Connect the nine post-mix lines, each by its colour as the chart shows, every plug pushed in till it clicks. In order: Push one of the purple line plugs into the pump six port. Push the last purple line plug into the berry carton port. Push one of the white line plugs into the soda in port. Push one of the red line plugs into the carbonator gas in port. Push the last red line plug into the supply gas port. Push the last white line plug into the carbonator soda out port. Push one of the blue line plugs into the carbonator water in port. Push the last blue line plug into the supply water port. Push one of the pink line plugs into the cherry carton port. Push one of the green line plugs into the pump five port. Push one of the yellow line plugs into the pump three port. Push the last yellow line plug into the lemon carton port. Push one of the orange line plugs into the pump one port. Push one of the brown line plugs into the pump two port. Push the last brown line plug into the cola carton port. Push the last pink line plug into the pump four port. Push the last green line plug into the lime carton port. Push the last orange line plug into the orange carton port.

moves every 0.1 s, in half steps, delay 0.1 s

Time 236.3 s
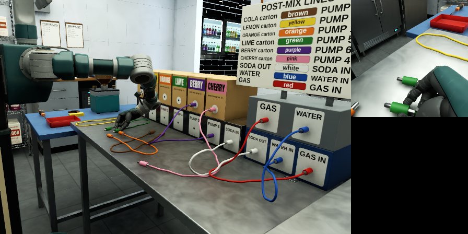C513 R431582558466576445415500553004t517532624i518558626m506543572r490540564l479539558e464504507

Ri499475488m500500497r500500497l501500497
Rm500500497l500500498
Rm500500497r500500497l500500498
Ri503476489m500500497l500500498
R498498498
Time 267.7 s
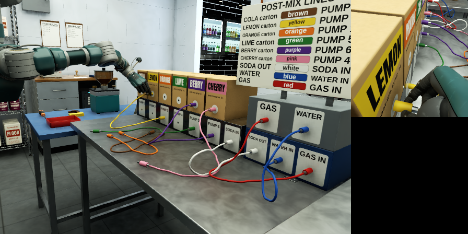C513 R462542615549583529551500414001t513538623i515562626m507545562r490543556l478542551e418490544

hold
R500498502t507528487i508462481
R496498498t502510497i502486496
Rt500499500i500501500
R494496498t500499500i500502500
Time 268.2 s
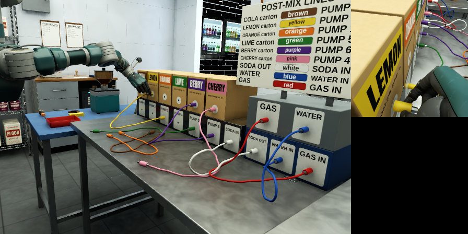C513 R462542615548583528551500414002t514537623i515562626m507545562r490543556l478542551e419490543

R479482487500498498500t500499500i500502500
R464468472500494498500t500498500i500501500
R459464465502482500500t500494500i500504499m500500502r500499501l500499501
R468476466502470500500t501492500i500504499m500497504r500500503l500500503
R478490469500464500500t501493501i500502499m500500505r500498506l500499504
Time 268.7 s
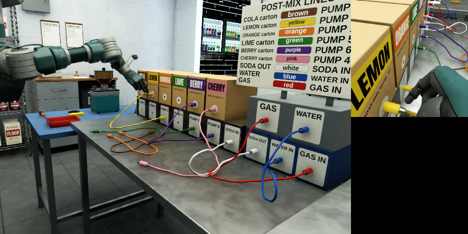C513 R457537611547582532556500417007t514534623i515566626m507545563r490543556l478542551e424484537

R484498475500462500500m500499507r500499503l500499503
R487500479502462500500m500500506r500497504l501498505
R485498479502462500500r500498504
R484498477500462500500m499499503l501499503
R484498477502460498500m499500502l500500502e526490438
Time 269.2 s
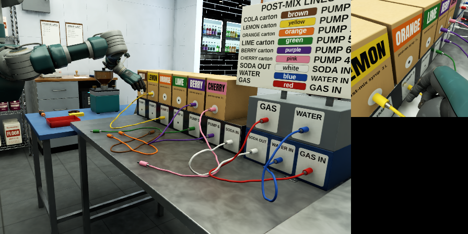C513 R452536605534581547580500440014t515526624i515568625m507543571r490540563l478539558e433479521

R484500475502460500500m500500502r500501501
R482498473502460500500i500499500r500501501
R482498471502462500500r500501501
R480500469502462500500
R480498469502464500500
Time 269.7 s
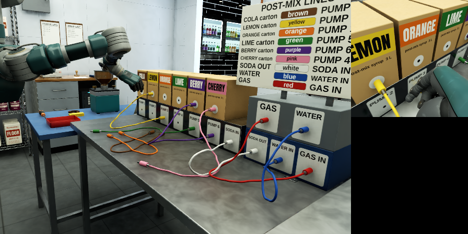C513 R448536599516580557596500472014t515526624i515568625m507543574r490540565l478539559e440478503

R480498469502466500500
R484500473500474500500
R489500479500482500500
R493498488500490500500
hold
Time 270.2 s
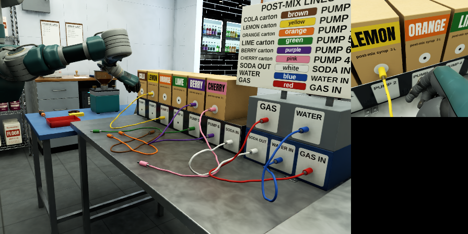C513 R444536592501580560600500498014t515526624i515567625m507543574r490540566l478539560e444481488

hold
hold
B497501495
B489504482
B478508463
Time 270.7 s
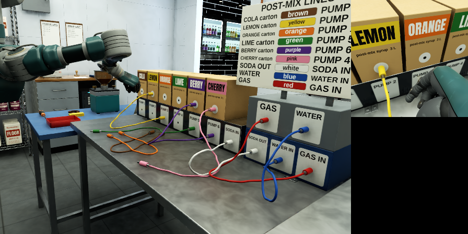C513 R444536591500580560600500499014t515526624i515567625m507543574r490540566l478539560e444482486

R494494494502500500500 B468513447
B461516437
B460516436
B465514443
B475511458
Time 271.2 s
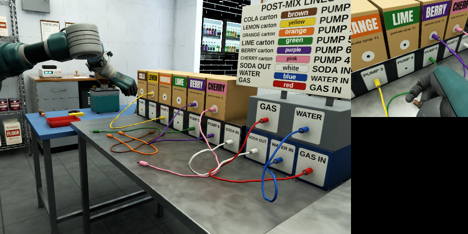C513 R446535551513579560598500479014t515526624i515567625m507543574r490540566l478539560e427482453

B486506476
hold
hold
hold
hold
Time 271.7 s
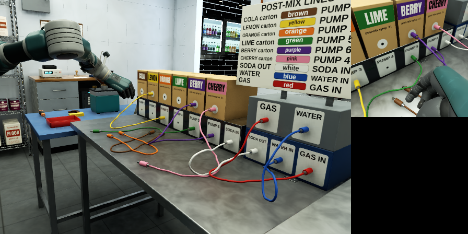C513 R446536541516580559596500473014t515526624i515567625m507543574r490540566l478539560e418482439

hold
hold
hold
hold
hold
hold
